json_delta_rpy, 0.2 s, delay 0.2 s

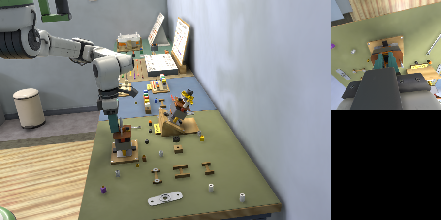R 583 25 112, 1 1 -100, 0 100 1, 17. Base. Camera 688 -992 608, 8 91 -40, 99 -11 -6

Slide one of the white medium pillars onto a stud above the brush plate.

{"arm": {"position": {"x": 1.5, "y": -1.6, "z": 32.2}}}
